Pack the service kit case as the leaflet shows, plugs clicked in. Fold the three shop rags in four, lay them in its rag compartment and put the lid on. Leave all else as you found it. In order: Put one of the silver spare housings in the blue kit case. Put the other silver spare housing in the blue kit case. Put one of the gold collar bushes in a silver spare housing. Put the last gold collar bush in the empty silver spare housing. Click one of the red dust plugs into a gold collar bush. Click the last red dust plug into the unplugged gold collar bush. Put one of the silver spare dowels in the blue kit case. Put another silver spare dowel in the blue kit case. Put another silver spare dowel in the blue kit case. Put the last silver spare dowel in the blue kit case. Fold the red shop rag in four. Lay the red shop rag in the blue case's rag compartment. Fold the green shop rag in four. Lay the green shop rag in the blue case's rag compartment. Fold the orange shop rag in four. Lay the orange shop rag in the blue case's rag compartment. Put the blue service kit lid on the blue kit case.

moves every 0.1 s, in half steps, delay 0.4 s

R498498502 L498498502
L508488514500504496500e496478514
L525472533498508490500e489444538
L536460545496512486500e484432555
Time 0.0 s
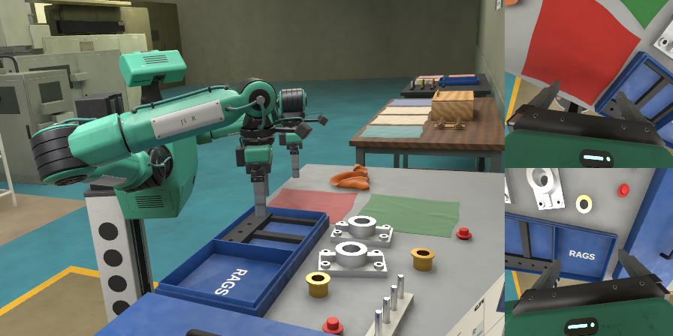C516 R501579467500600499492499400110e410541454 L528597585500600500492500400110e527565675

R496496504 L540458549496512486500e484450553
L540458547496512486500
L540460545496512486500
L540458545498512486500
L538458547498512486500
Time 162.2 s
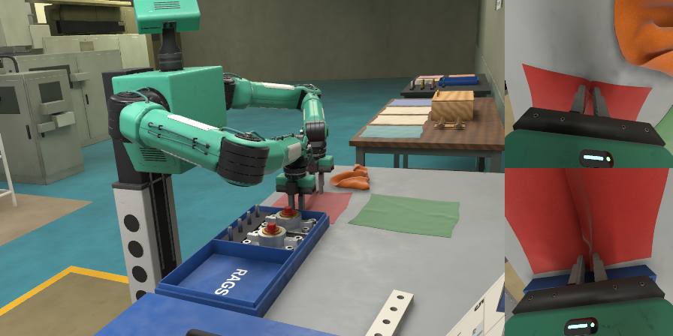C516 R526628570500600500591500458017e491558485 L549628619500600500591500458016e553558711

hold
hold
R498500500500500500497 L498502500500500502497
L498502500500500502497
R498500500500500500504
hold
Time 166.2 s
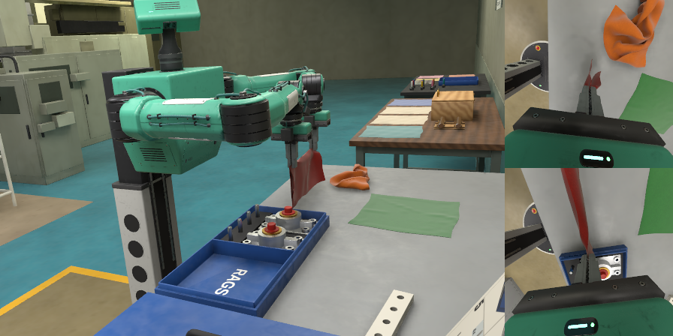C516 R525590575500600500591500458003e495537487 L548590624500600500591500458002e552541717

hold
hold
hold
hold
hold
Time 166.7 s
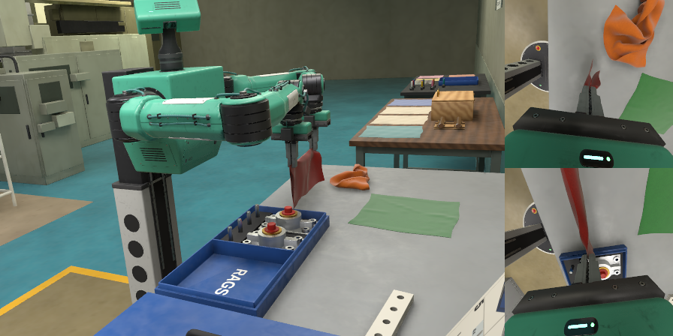C516 R525590574500600500591500458003e495537487 L548590624500600500591500458002e552541717

hold
hold
hold
hold
hold
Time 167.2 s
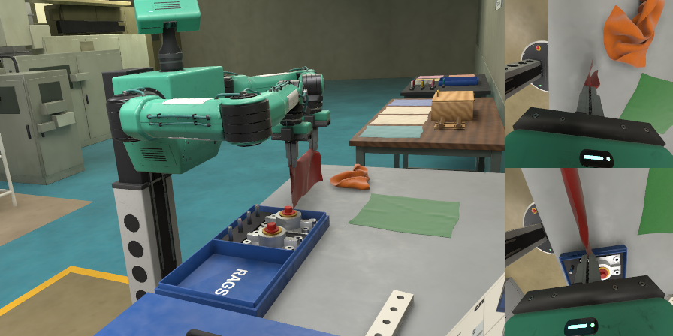C516 R525590574500600500591500458003e495537487 L548590624500600500591500458002e552541717

hold
hold
hold
hold
hold
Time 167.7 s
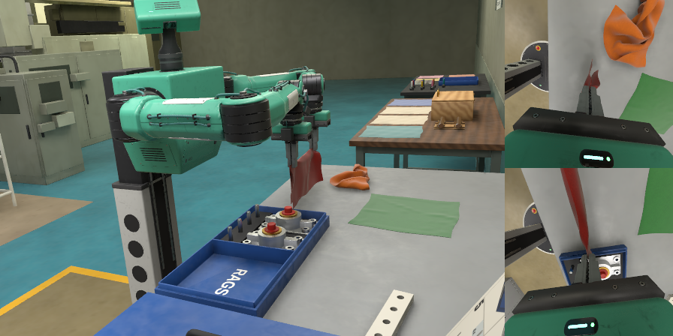C516 R525590574500600500591500458003e495537487 L548590624500600500591500458002e552541717

hold
hold
R506512494502500500500 L506510496500500502500
R514526490502500504500 L514524492502500504500
R520532487502500506500 L520530489502500504500
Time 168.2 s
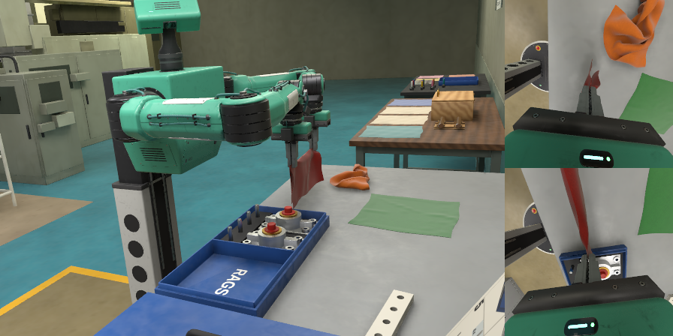C516 R525590574500600500591500458003e495537487 L548590624500600500591500458002e552541717

R520530487502500504500 L520530489502500504500
R518528489502500504500 L518528491502500504500
R518526489504500506500 L518526491502500506500
R518526489504500506500 L520526489504500508500
R520526487504500508500e500516502 L520524487504500508500
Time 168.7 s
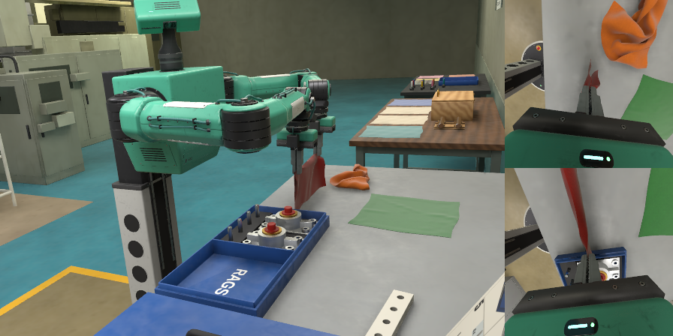C516 R529596572497600501591504458003e494540486 L552596623497600502591504458002e553543715

R522526487504500508500e502510504 L522524487504500508500
R520524487504500508500e500516502 L522524489504500508500
R520524489504500508500 L520524489504500508500
R520524489504500508500 L520522489502500508500
R520526489504500508500 L520524489504500508500
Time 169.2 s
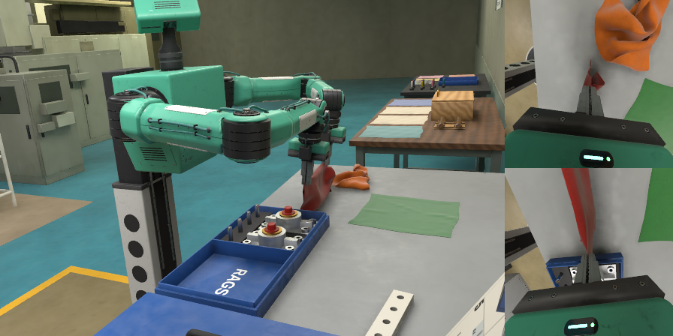C516 R535603570490599505590511459003e494546486 L558603620490599505590511458002e555546711

R522522487504500508500 L522524489504500508500
R522522487504500508500 L522522487504500508500
R522522487504500508500 L522522487504500508500
R522522487504500508500 L524522487504500508500
R522520487504500510500 L524520489504500508500
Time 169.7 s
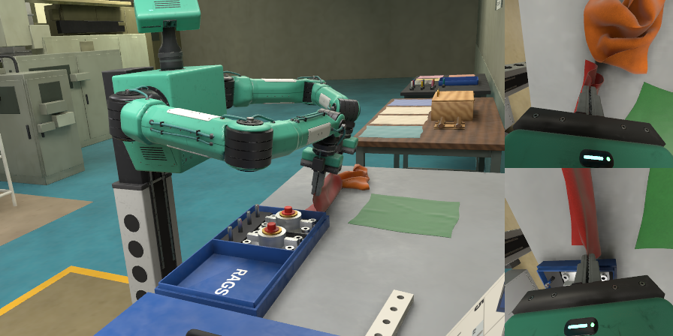C516 R541611567482598509589520459003e495551488 L564611617481598509589521459002e558550705

R522520487504500510500 L522518487504500508500
R524520487504500508500 L524518487504500510500
R524520487504500508500 L524520487504500510500
R524520487504500510500 L524520487504500508500
R522516487504500508500 L522518489504500506500
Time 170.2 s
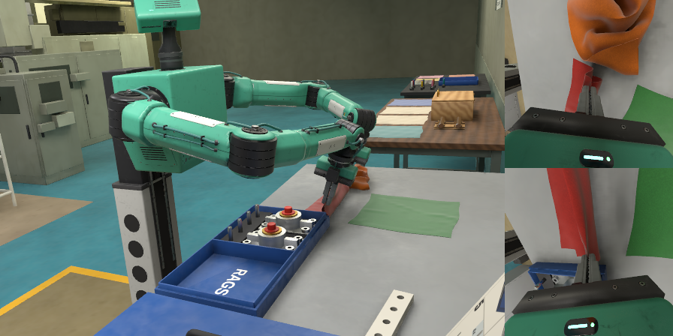C516 R548617563473595513587530460003e496555491 L571617614473595512587530460002e561553697

R520514489504500506500 L520514489504500506500
R518514489502500506500 L520512489504500506500
R516512489502500506500 L518510489502500506500
R510506494 L510506494
hold
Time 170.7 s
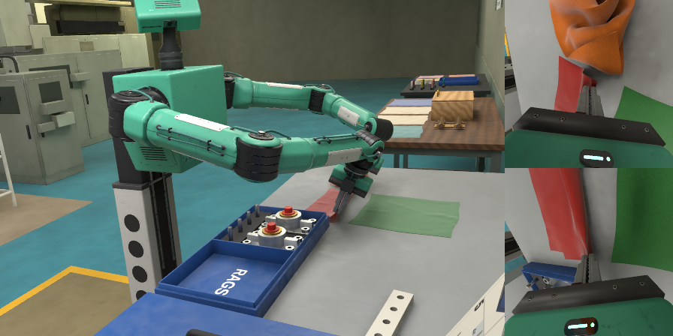C516 R556623560465592516584539462003e499560496 L578623610465592516584539462002e563556688

hold
hold
hold
R498498498500500500514 L498498500502500500515
R498498498500500500509 L498498500502500500509
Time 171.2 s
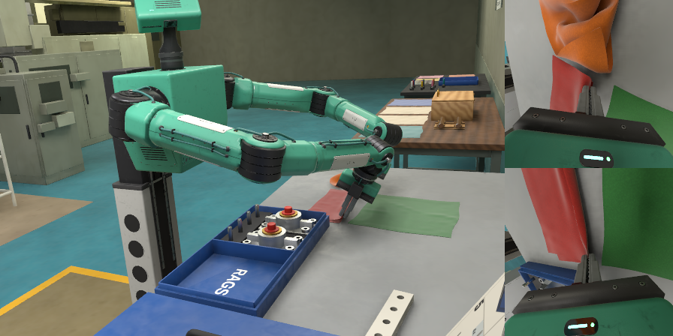C516 R559625559462591518583542462003e501562500 L582625609462591517582542462002e564558683

hold
hold
hold
hold
hold
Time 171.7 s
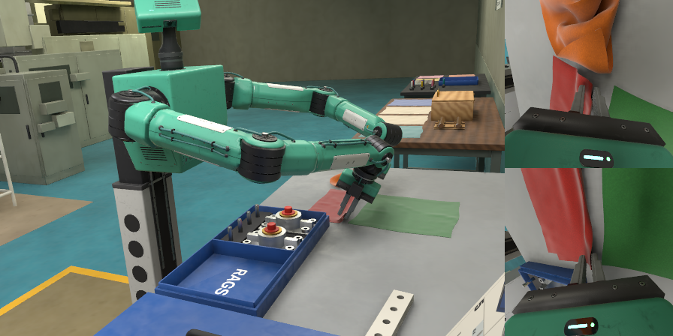C516 R559625558462591518583542462012e501561500 L582625609462591518583542462011e564558683

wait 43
R496498500500500500511 L498498498500500500511
hold
hold
hold
R500494498 L500492500
R508480494498500496500e506480502 L506478496498500496500
R514466492498500492504 L512466492496500492504
R512460492496500490500 L514460494496500490500
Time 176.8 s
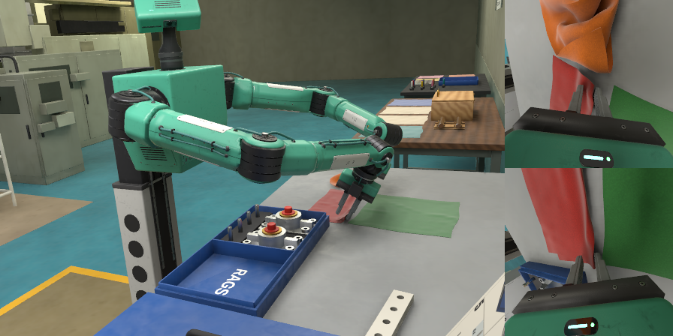C516 R559625559462591517583542462023e501562500 L582625609462591518582542462022e564558683

R510462494496502490506 L514460496496500490504
R504466500494510492500 L508466502496502492500
R498470506494518494500 L504470510496504492500
R492476512494524494500 L501472516496506492500
R491478516492526494504 L499472520496506492504
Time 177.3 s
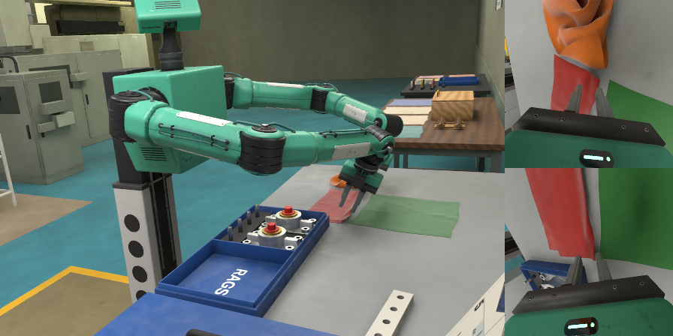C516 R562618557467593515585536461030e501557499 L585618608467593515585536461029e564555684

R489478516492526496500 L497472520496506492500e495478526
R488478514492526496500 L497474522496506494500e495480524
R488478514492528496500 L497474522496506494500
R487478516494528494504 L497474520496506492505
R487478516494526494500 L497472522496506492500
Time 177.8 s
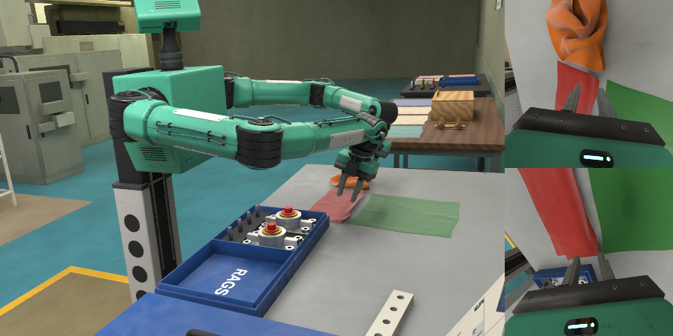C516 R561611560476596514577528443034e500552496 L587611612475596512585528456033e563551690

R487478514492526496500e500482498 L497472522496508494500
R488478514492528496500e500478498 L499474522496508494500
R488478514492528494505 L499474520496506492504
R488476514494526494500 L497474520496506492500
R487476514494526496500 L497472520496506492500
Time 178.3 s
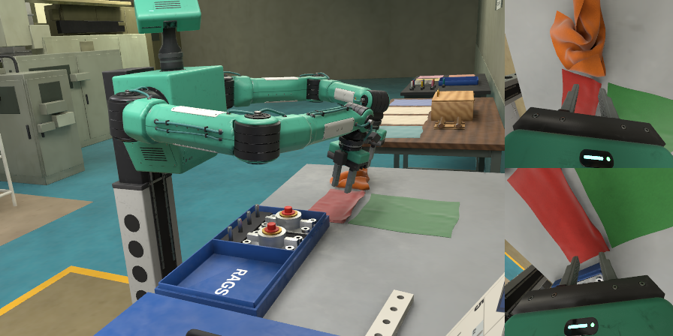C516 R559606565484598513560520423038e499548494 L586604618482598509584520450038e561546699

R487476514492526496500 L497472520496506492500
R488478514492526496504 L497472522496506494504
R488478514492528496500 L497474522496506494500
R487478514492528494500 L497474522496506492500
R485478515494526494500 L497474520496506492500
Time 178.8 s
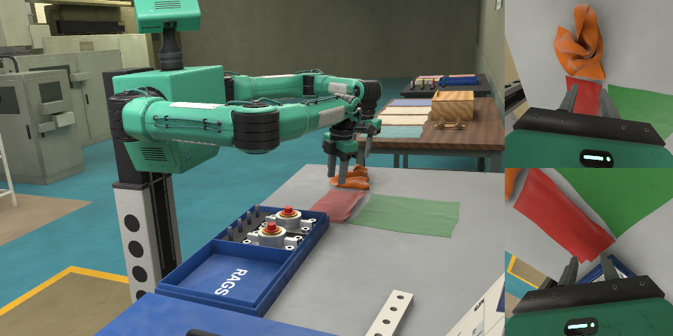C516 R556600569491599509539512409043e499543493 L586597624490599506582512444042e558543707

R487478514494526496504 L497472520496506494504
R488476514492528496500e509472516 L497472522496506494500
R488480512494524496500 L497476518496506494500
R492488506496512496500 L498486510
hold
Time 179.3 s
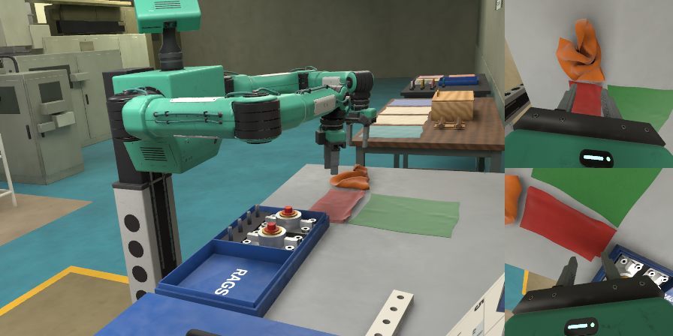C516 R553594573498600504514504401051e500538494 L586590630496600502579504438050e553541715

hold
hold
R504520514500512500500 L514500488500496498500
R513540528500524500500 L529502475500492498500
R517550531500526500500 L537504469502492500500
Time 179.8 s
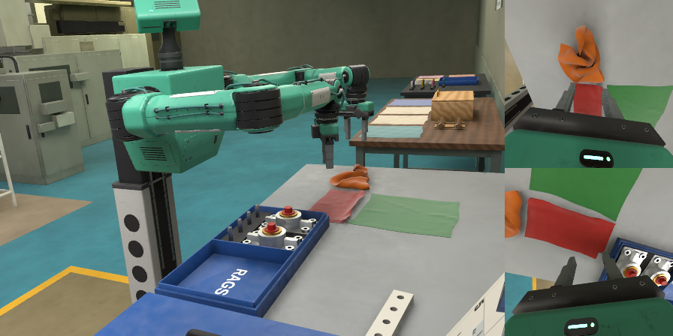C516 R552591575501600500501500400051e501533497 L586586633500600499577500436050e550540719

R519550529500526500500 L537504469502492500500
R517548529500526500500 L535504469500492500500
R517546529500526498500 L533502469500492500500
R515548529500526498500 L533502469500492498500
R515548527500526500500e513528536 L535504469500492498500
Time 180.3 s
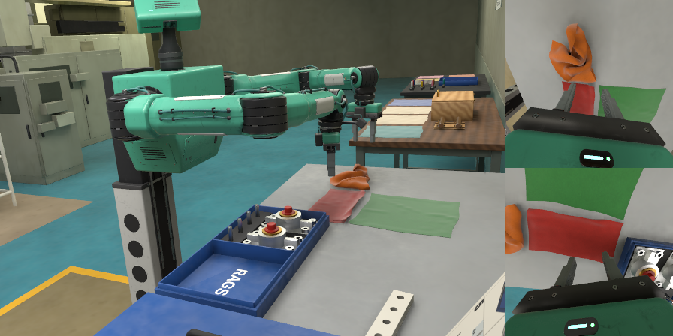C516 R555600581500600500484500401051e504537502 L593587628500600500580500440050e554540714

R511546520500518500500e509526528 L537504469500490498500
R506542512502510498500e507526520 L537502469500490498500
R500542504e502526510 L535502469500492498500e514498453
R498538500 L535502469500492500500e516494453
R496530498 L535502469500492500500
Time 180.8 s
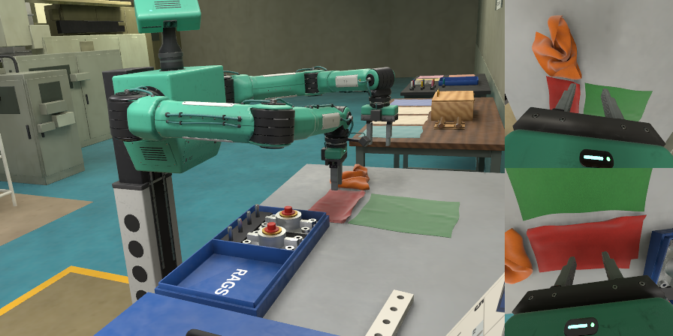C516 R560614589500600500461500408051e509545511 L604589620499600500585501447050e559541703

R496524498 L535504469500492498500
R498518500 L535504469500492498500
R498512500 L533502471500492498500
R496510500 L519500481
R496510498
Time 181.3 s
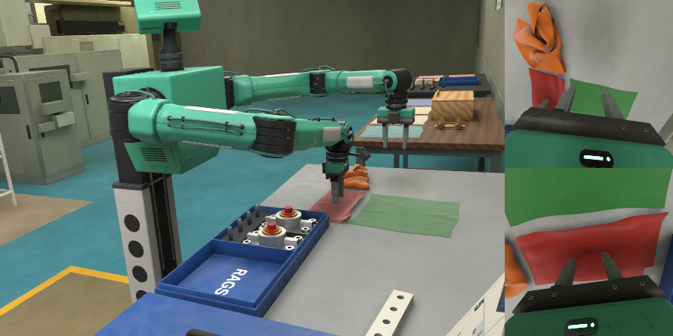C516 R561625590500600501458501409051e509551514 L615591611499600500589501454050e564540691

hold
R498500500
hold
hold
R498502498500500500500
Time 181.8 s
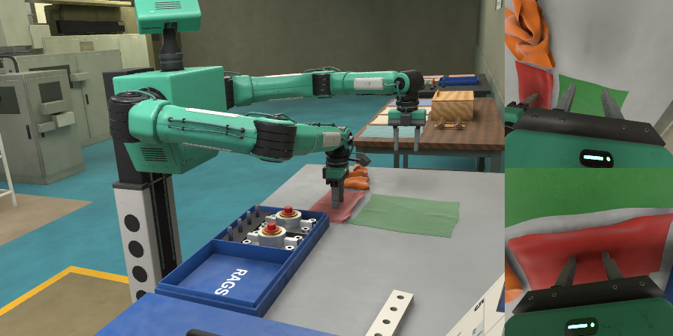C516 R561628590500600501458501409051e509554514 L621591606500600500591500458050e566541682

R498502498500500500493
hold
hold
hold
R496504500500500500495
hold
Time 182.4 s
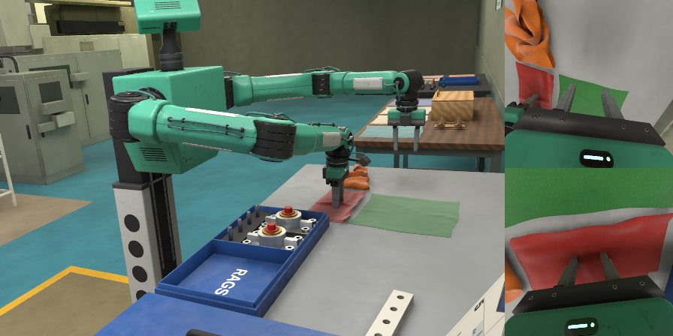C516 R561628590500600500458500409044e509554515 L621591606500600500591500458050e566541682

hold
R498502498500500500494
hold
hold
hold
R496504500500500500494
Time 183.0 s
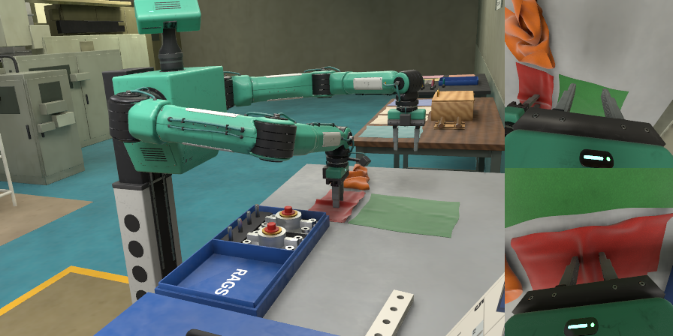C516 R561628590500600500458500409039e509554515 L621591606500600500591500458050e566541682

hold
hold
hold
R496502498500500500494
hold
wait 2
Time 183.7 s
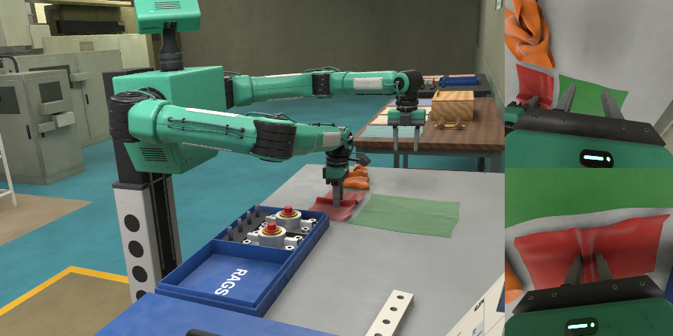C516 R561628590500600500458500409028e509554515 L621591606500600500591500458050e566541682

R498504498500500500494
hold
hold
hold
R496502498500500500494
hold
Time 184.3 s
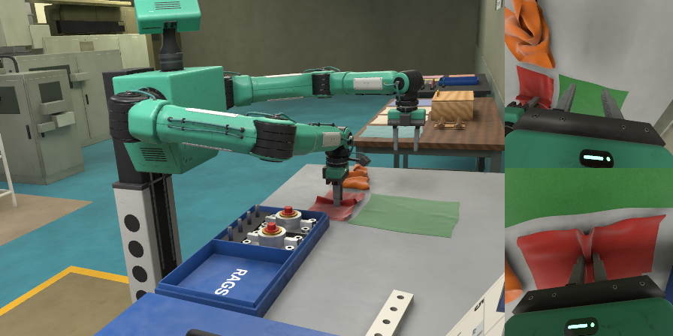C516 R561628590501600500458500409016e509554515 L621591606500600500591500458050e566541683

hold
hold
R498504500500500500496
hold
R496502498
hold
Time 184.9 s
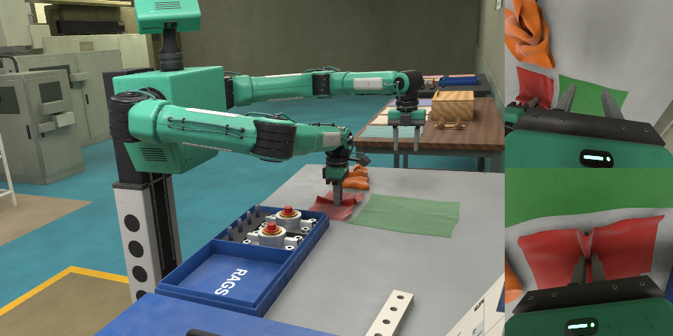C516 R561628590501600500458501409012e509554514 L621592606500600500591500458050e566541682

R498504498500500502495
hold
R496502498500500500500
hold
hold
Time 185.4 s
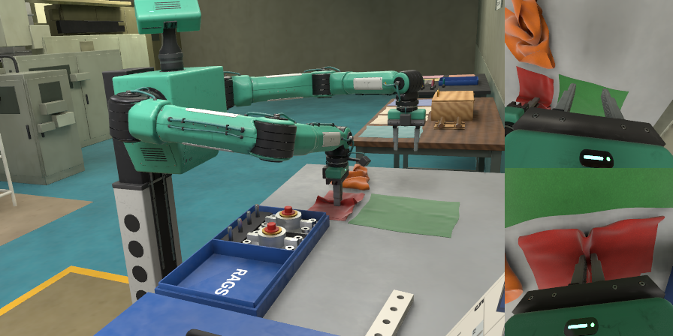C516 R561628590501600500458501409004e509554515 L621591606500600500591500458050e566541683

R496490498
R498476498
R498468500
R496466500e502480500
R498466500e504478504
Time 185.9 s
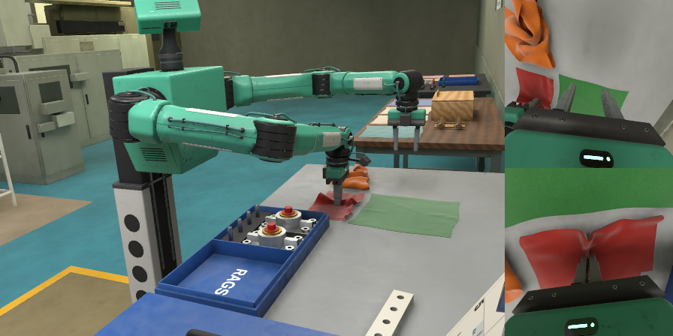C516 R561628590500600500458500409004e509554515 L621592606500600500591500458050e566541682

R498466500
R496468500
R498464498
R498458498
R496456498
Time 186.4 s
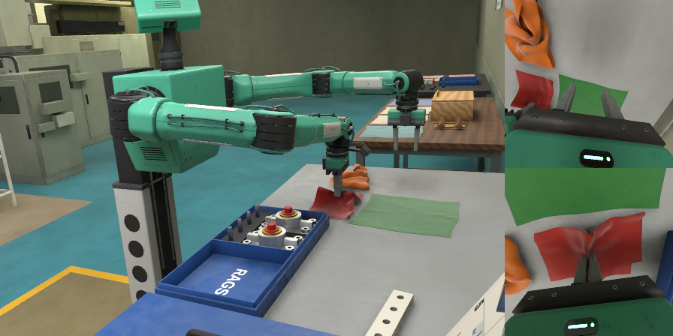C516 R561620590500600500458500409004e509549514 L621591606500600500591500458050e566540683

R494456498
R496454500
R496454498
R496456498e500474498
R496454498
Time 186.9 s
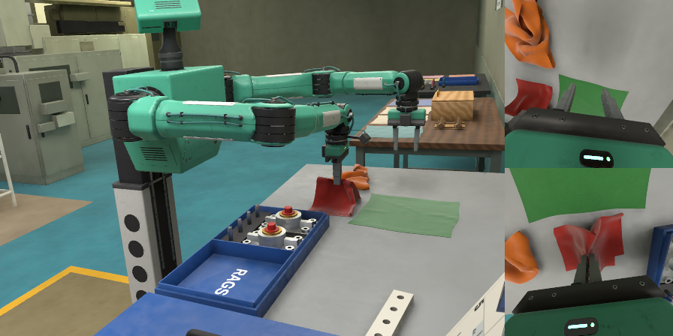C516 R561610590500600500458500409004e509544513 L621591606500600500591500458050e566540683

R494454498
R492456498
R490454496
R490456496
R490454496
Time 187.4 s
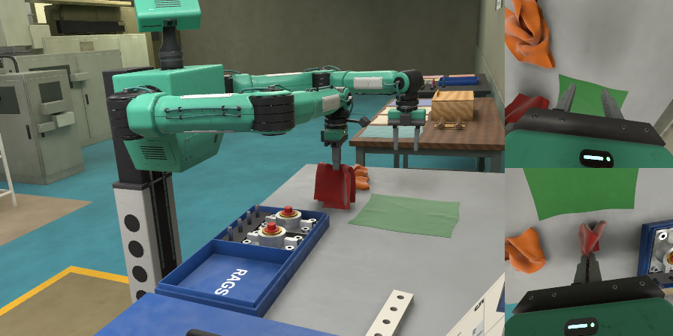C516 R560598590500600500458500409004e509537512 L621591606500600500591500458050e566540683

R490454496
R490460496e496476498
R492474498
hold
hold
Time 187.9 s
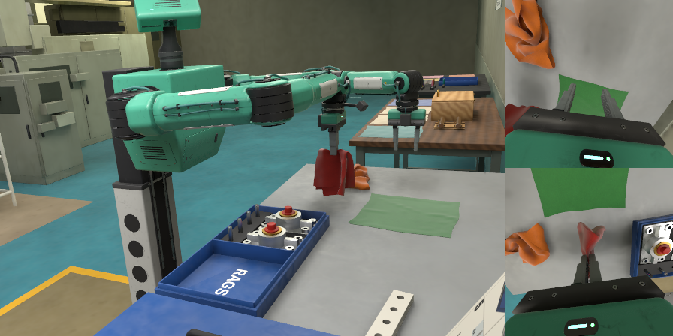C516 R559585589500600500458500409004e508532511 L621591606500600500591500458050e566540683

hold
hold
hold
hold
hold
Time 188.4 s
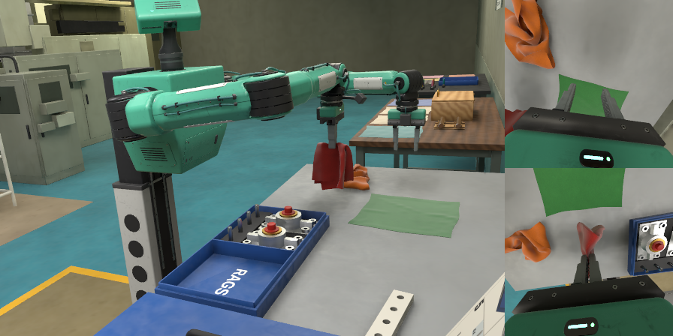C516 R558581589500600500458500409004e508528510 L621591606500600500591500458050e566541683

hold
hold
hold
hold
hold
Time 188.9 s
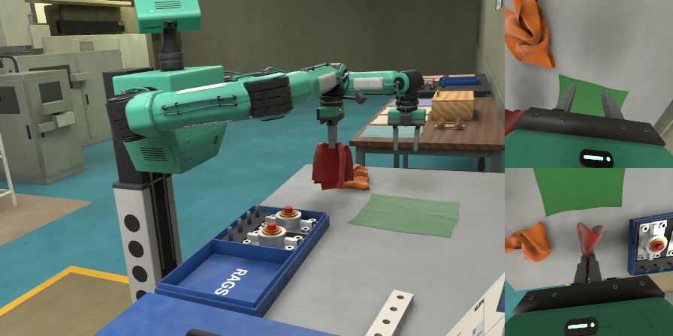C516 R558581589500600500458500409004e508528510 L621591606500600500591500458050e566541683

R471492473
R444486448502500498500
R432484438
R432484438502500500500
R434486442502500500500e456494434
R434486442502502500500
R434486442
R436486440
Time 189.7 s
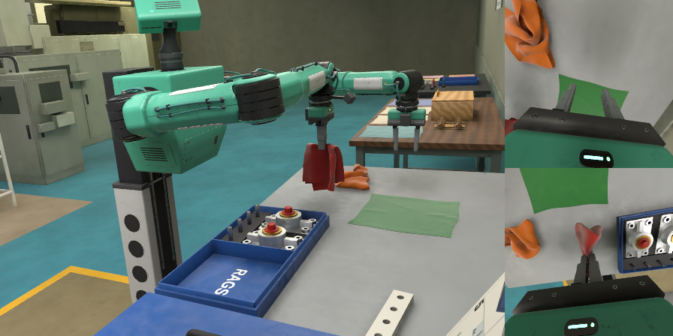C516 R547579578501600501458502409004e502527498 L621591606500600500591500458050e566541683

R436488436502500500500
R440492438
R448494438504500500500
R456498438506500498500e428512444
R458502437506500498500e422512445
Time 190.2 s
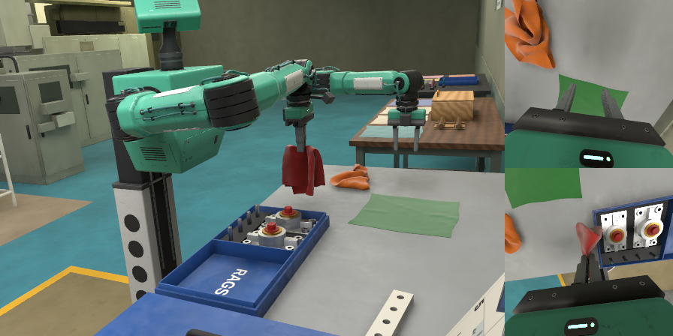C516 R530576562502600503457503410004e488526480 L621591606500600500591500458050e566540683

R458502435506500498500e420516451
R460502435506500498500e416518453
R460502435506500498500e412518457
R460502435506500498500e411518463
R460502435506500498500e407516467
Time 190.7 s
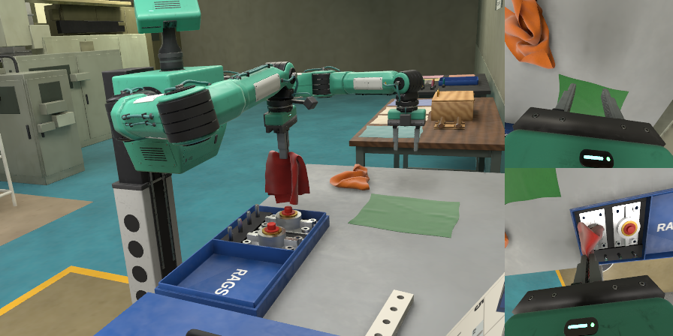C516 R517575545504600508457509410004e468529464 L621591606500600500591500458050e566541683

R462502437506502498500
R460502437506500498500
R462504439506500498500
R464508441506500498500
R468514449506500498500
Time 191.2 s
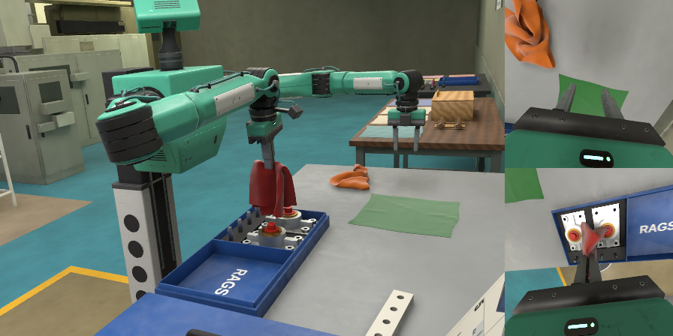C516 R506576527507599514457515411004e443533452 L621591606500600500591500458050e566540683

R475518459506500498500
R481524469504500498500
R487528476504500496500
R487532478506500498500
R487532480506502498500
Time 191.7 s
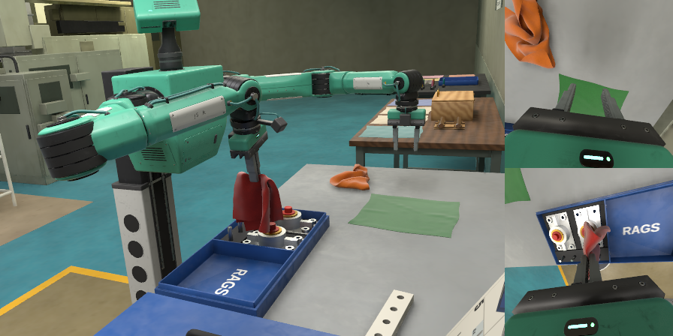C516 R497579511509598520458522412004e417537448 L620591606500600500591500458050e566540682

R489532480504502496500
R489534478504500496500
R487534478506500498500
R487532480506500498500
R489532480506500496500
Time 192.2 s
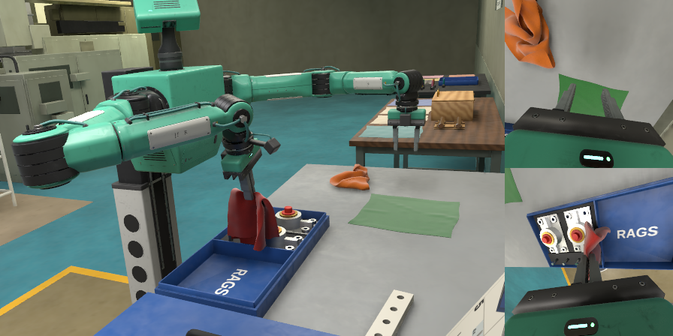C516 R494588504511596525458528414004e405541449 L621591606500600500591500458050e566540682

R489530482
R492518490502500498500
hold
hold
R498498502
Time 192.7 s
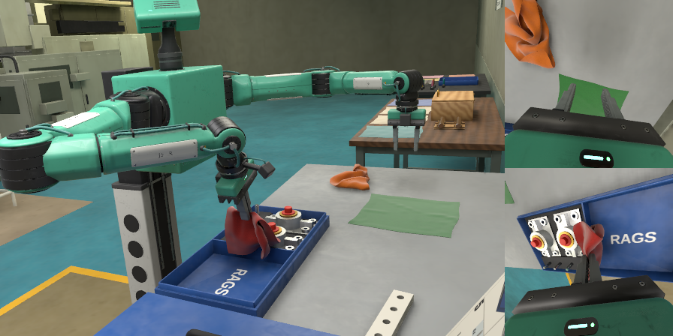C516 R491597498514594530459533415004e396542450 L620591606500600500591500458050e566540682

hold
hold
hold
hold
R500498502
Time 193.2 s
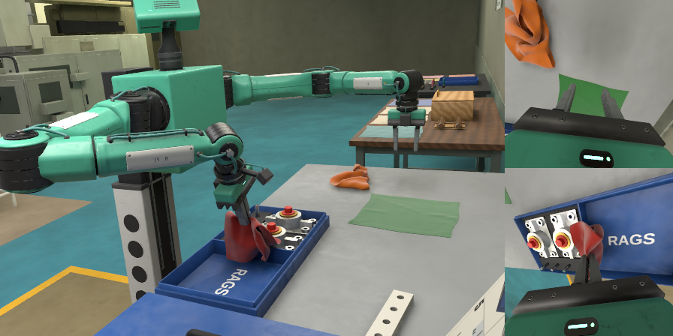C516 R491599497515594531459534415004e394543451 L621591606500600500591500458050e566540682

R498502496502500500500
R492512486
R485522479
R485524475502500500500
R487522474502500498500
R485522475
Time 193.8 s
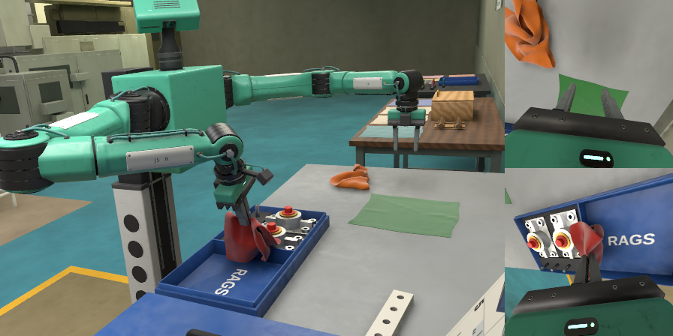C516 R491599496515594531459535416004e393543451 L621591606500600500591500458050e566540682

R485522475
R487522476502500500500
R485522477
R485522473
R485520473500500498500
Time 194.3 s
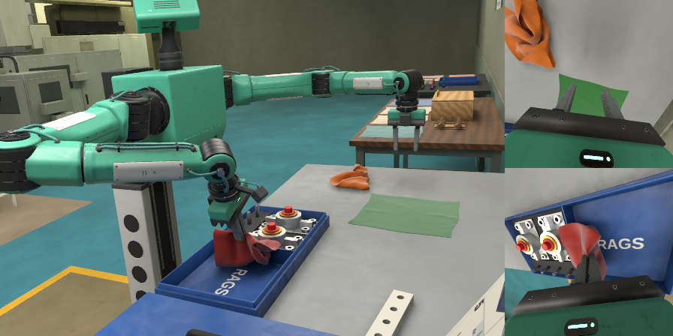C516 R487606489515593533460536416004e388543452 L620591606500600500591500458050e566540682

R485518473
R485518473
R485518473
R485516473
R485516473
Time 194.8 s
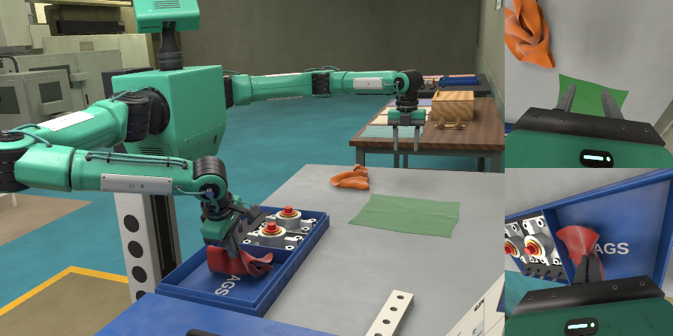C516 R484612482516593534460537416004e384542454 L620591606500600500591500458050e566540682

R483518473
R483518473
R485514473
R487510474
R487510476
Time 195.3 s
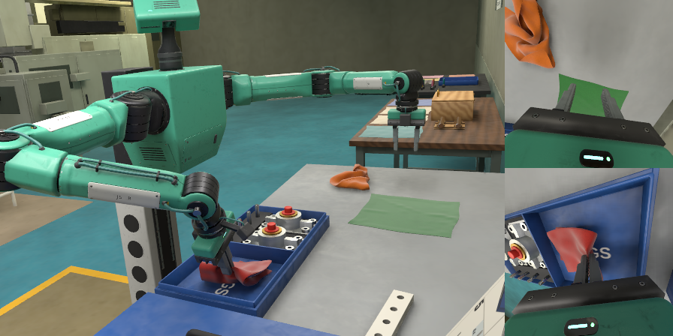C516 R480618473516593534460538416004e381542455 L620591606500600500591500458050e566540682

R487510476
R489508482
R494502492
hold
hold
